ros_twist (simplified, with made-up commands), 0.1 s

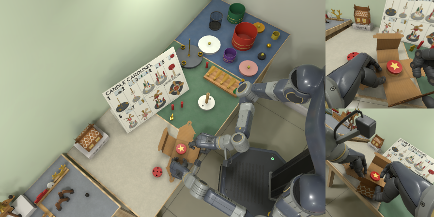R 449 11 77, 37 10 -92, 92 -14 36, 17, tips 17 21 106, 18 64 108, 6 43 74, -10 41 66, -21 39 60. L 518 56 15, -3 -65 -76, -100 5 0, 10, tips 16 -29 125, 15 -63 125, 6 -44 74, -10 -40 66, -21 -39 59. Base. Camera 469 409 1363, 13 -41 -90, -98 -18 -5

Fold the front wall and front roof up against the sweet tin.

right_twist: {linear: {x: -0.014, y: 0.001, z: -0.050}, angular: {x: 0.01, y: 0.15, z: 0.00}}
right_gripper: {position: 0.015}
right_thumb: {thumb_x: 0.000, thumb_y: 0.000, thumb_z: 0.000}
right_index: {index_x: 0.005, index_y: -0.013, index_z: 0.001}
right_middle: {middle_x: 0.000, middle_y: 0.000, middle_z: 0.000}
right_ring: {ring_x: 0.000, ring_y: 0.000, ring_z: 0.000}
right_little: {little_x: 0.000, little_y: 0.000, little_z: 0.000}
left_twist: {linear: {x: 0.000, y: 0.000, z: 0.000}, angular: {x: 0.00, y: 0.00, z: 0.00}}
left_gripper: {position: 0.013}
left_thumb: {thumb_x: 0.000, thumb_y: 0.000, thumb_z: 0.000}
left_index: {index_x: 0.000, index_y: 0.000, index_z: 0.000}
left_middle: {middle_x: 0.000, middle_y: 0.000, middle_z: 0.000}
left_ring: {ring_x: 0.000, ring_y: 0.000, ring_z: 0.000}
left_little: {little_x: 0.000, little_y: 0.000, little_z: 0.000}
cmd_vel: {linear: {x: 0.000, y: 0.000}, angular: {z: 0.00}}
